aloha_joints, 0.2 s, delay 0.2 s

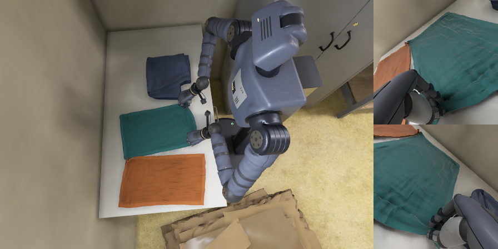R joints 15 53 -78 120 -14 -58 86, 327 -164 818, 2 7 -100, 99 12 3, 2, tips 15 33 126, 21 50 126, 4 51 126, -12 47 121, -28 52 109. L joints 20 31 -88 115 -18 -82 95, 306 46 818, 3 -7 -100, -100 -4 -3, 4, tips 15 -32 125, 21 -50 125, 4 -52 126, -13 -47 122, -28 -49 109. Torso joints 828. Base. Camera 355 383 2025, -2 -33 -94, -99 12 -2
[0.345, 0.538, -1.540, 2.012, -0.315, -1.439, 1.653, 0.04, 0.015, -0.032, 0.125, 0.021, -0.050, 0.125, 0.004, -0.052, 0.126, -0.013, -0.047, 0.122, -0.028, -0.049, 0.109, 0.268, 0.933, -1.361, 2.096, -0.244, -1.005, 1.499, 0.03, 0.015, 0.033, 0.126, 0.021, 0.050, 0.126, 0.004, 0.051, 0.126, -0.012, 0.047, 0.121, -0.028, 0.052, 0.109, 0.828, 0.000, 0.000, 0.000]

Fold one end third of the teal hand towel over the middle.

[0.343, 0.538, -1.541, 2.004, -0.314, -1.434, 1.656, 0.00, 0.021, -0.080, 0.099, 0.018, -0.025, 0.113, 0.005, -0.040, 0.119, -0.013, -0.047, 0.122, -0.028, -0.049, 0.109, 0.266, 0.931, -1.362, 2.087, -0.243, -1.000, 1.500, 0.00, 0.021, 0.082, 0.098, 0.018, 0.026, 0.113, 0.005, 0.040, 0.119, -0.012, 0.047, 0.121, -0.028, 0.048, 0.109, 0.828, 0.000, 0.000, 0.000]
